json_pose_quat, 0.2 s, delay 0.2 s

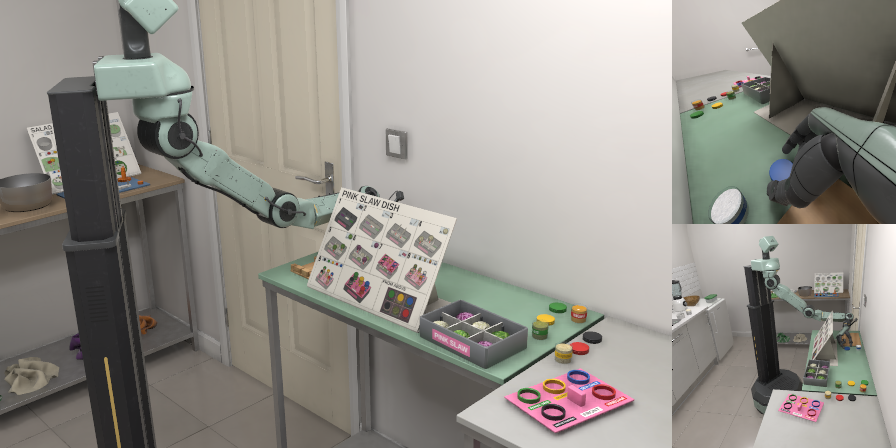R 726 159 29, 60 -30 -74, -43 -90 2, 32, tips 19 21 149, 19 91 150, 8 52 90, -13 49 80. Base. Camera 219 -1857 891, 13 93 -33, 99 -15 -4
{"arm": {"position": [0.726, 0.159, 0.029], "rotation": [0.088, 0.911, -0.200, 0.351], "gripper": 0.032, "thumb": [0.019, 0.021, 0.149], "index": [0.019, 0.091, 0.150], "middle": [0.008, 0.052, 0.090], "ring": [-0.013, 0.049, 0.080]}, "base": [0.000, 0.000, 0.000]}

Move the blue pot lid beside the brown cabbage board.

{"arm": {"position": [0.727, 0.159, 0.017], "rotation": [0.087, 0.911, -0.200, 0.351], "thumb": [0.019, 0.020, 0.149], "index": [0.019, 0.092, 0.150], "middle": [0.007, 0.052, 0.089], "ring": [-0.013, 0.049, 0.079]}}
